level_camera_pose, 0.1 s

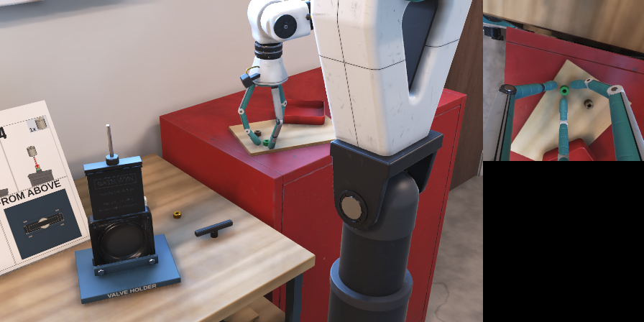R 54 570 1192, 0 100 0, -39 0 92, 30, tips 0 -20 199, 18 10 200, -20 12 200. Camera 691, 0 46 89, 100 1 0
R514643548500600500461500592030t500500500i500500500m500500500

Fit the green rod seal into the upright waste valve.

R514643548500600500461500592019t500505500i495497500m505497500
